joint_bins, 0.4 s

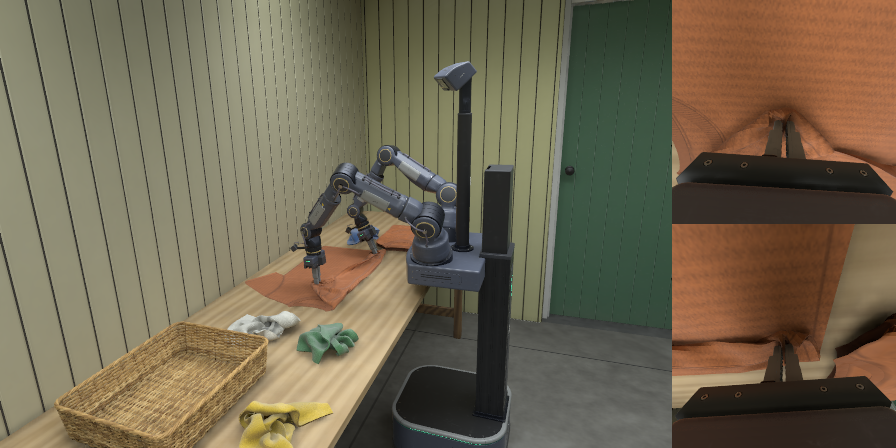R joints -3 59 -14 88 -11 58 5, 426 -223 825, -43 0 -90, 1 -100 0, 4. L joints 3 58 1 83 -30 45 20, 531 201 829, -5 -1 -100, 0 -100 1, 5. Torso joints 571. Base. Camera -344 1871 1612, 40 -87 -28, -91 -41 -5

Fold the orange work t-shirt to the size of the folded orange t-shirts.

127 121 126 149 126 115 130 2 127 119 125 151 123 114 137 17 128 149 128 128
